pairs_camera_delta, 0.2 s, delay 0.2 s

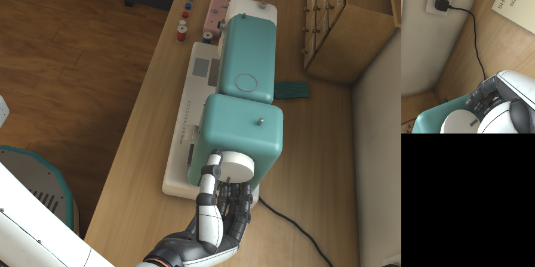R 52 79 639, 27 -85 46, 45 53 72, 100, tips 21 6 177, 30 126 178, 5 127 179, -17 127 173, -39 130 154. Camera 797, 15 -52 -84

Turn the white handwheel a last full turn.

position x=+1 y=-2 z=+2 rotation rx=+5.6 ry=-28.8 rz=+23.7 grip=+1 thumb thumb_x=+0 thumb_y=-1 thumb_z=+0 index index_x=+0 index_y=+0 index_z=+0 middle middle_x=+0 middle_y=+0 middle_z=+0 ring ring_x=+0 ring_y=+0 ring_z=+0 little little_x=+0 little_y=+0 little_z=+0
